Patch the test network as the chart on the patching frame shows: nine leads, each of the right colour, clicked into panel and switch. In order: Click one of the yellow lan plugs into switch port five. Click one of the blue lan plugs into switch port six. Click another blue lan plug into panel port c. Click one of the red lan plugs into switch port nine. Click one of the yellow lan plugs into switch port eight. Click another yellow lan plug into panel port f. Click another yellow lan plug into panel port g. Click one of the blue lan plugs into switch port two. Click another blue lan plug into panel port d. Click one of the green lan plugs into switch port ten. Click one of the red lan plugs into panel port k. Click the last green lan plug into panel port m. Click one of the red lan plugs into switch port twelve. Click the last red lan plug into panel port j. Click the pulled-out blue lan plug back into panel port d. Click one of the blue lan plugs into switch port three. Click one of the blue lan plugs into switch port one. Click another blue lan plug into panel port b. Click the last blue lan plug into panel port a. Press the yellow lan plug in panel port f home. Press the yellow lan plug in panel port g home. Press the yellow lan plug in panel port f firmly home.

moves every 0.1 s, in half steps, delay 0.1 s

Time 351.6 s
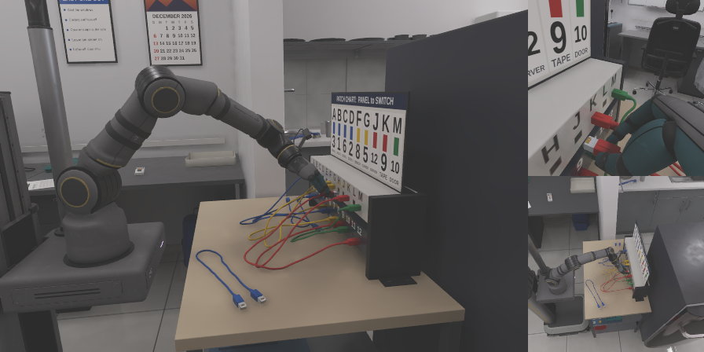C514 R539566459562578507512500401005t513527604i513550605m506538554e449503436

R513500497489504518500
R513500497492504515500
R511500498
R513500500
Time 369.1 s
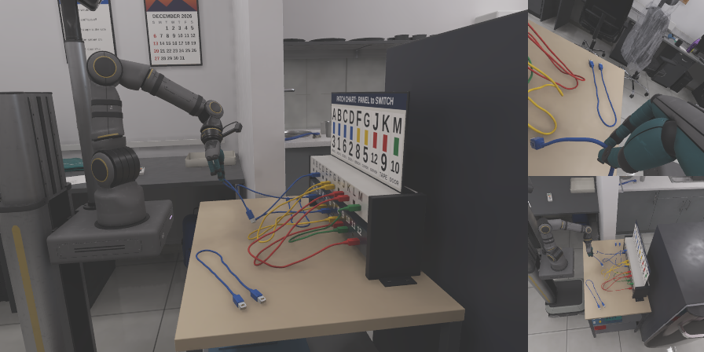C514 R469565497523597496481500402000t513532605i514546606m505537560e395487499

R472566514501506504500m500500501
R471568512
R471568512501504502500
R469568510501504502500
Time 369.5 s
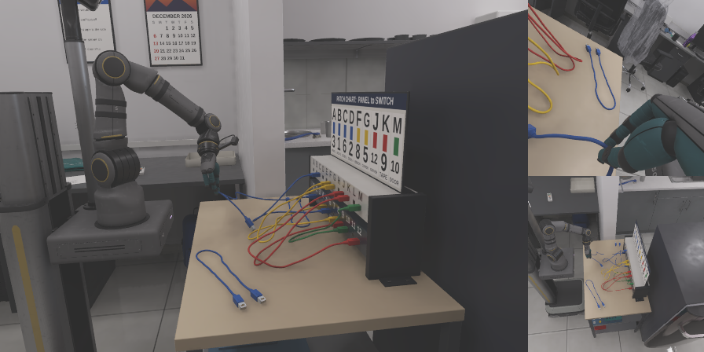C514 R464575499521598495478500402000t513532605i514546606m505537561e401486496

R471566509501504502500
R470566508501506502500
R471564506e574516473
R473558505e570518477
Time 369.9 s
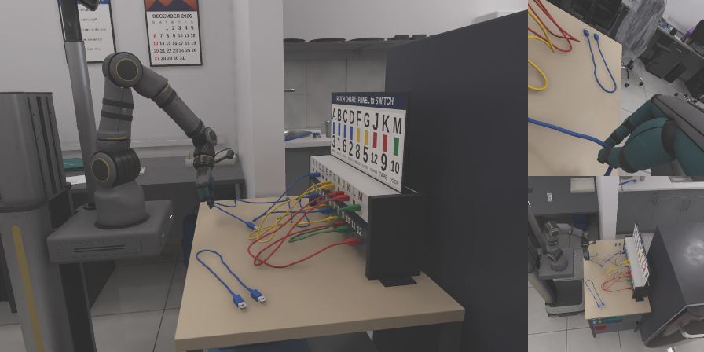C514 R459586501520598495476500403000t513532605i514546606m505537561e410487492

R477550504e559518483
R483540504e545516491
R486530502500502500500
hold
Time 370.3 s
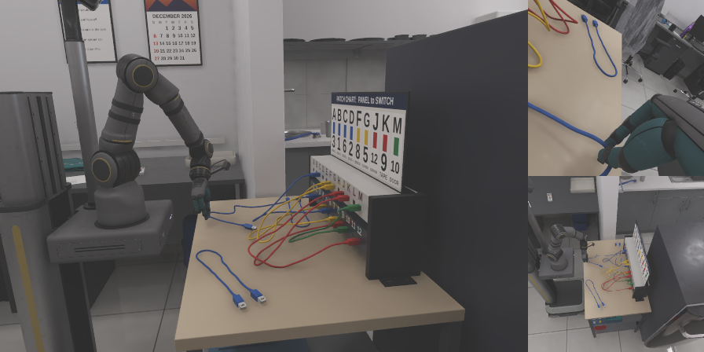C514 R455595502520598495475500403000t513532605i514546606m505537561e420490489

hold
hold
hold
hold
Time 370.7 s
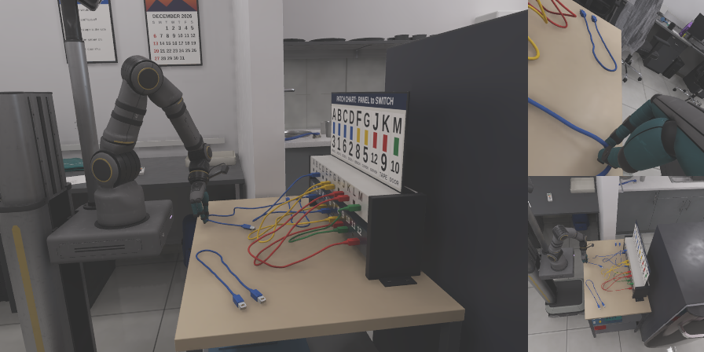C514 R454597502520598495474500403000t513532605i514546606m505537561e423491489

R502502499t500501499i500499499m500500501
R502506499t500496500i500504500
R502508499t500491500i499509500m500500501
R500508500t499490500i499511500m500500501
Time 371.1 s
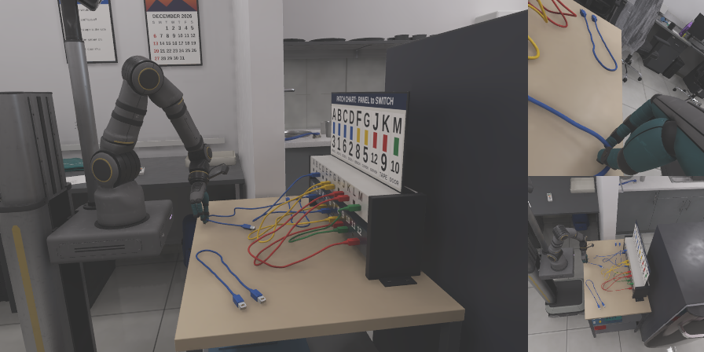C514 R454597502520598495474500403000t513530605i513548606m505537562e423491489

Rt499491499
R502500499
R502488499t500496499
R502476499
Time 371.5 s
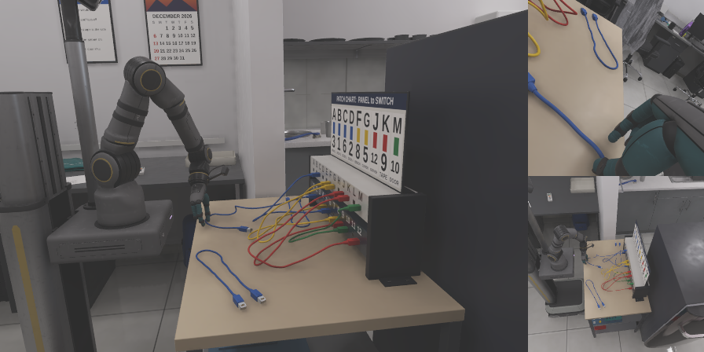C514 R454598502520598495474500403015t513520604i513557605m505537562e424492489

R504456499t500501500
R509444498499502496500
R525446492495508485500
R541456489492516475500
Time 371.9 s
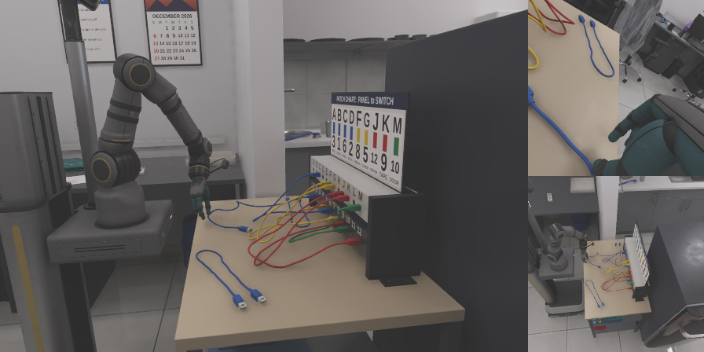C514 R456590502523597494473500404014t513520604i513557605m505537562e414488491

R558474487488522465500
R569488485485526461500
R574498484482526458500
R575504483481526456500
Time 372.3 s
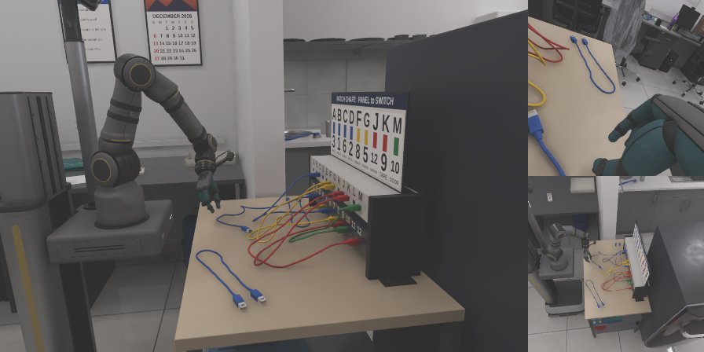C514 R464587500537592485462500407014t513521604i513557605m505537562e418489490

R570514487482524460500
R565524489483520465500
R552534493488514476500
R536538496493508485500
